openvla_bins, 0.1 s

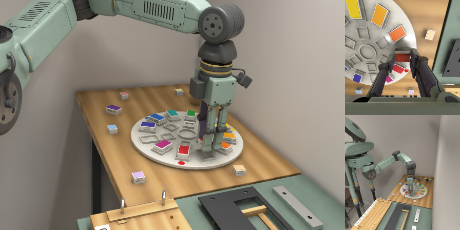R 75 48 798, -7 90 44, 38 43 -82, 35. Camera 438, 8 -90 -43

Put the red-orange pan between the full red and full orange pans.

128 128 128 128 128 128 63
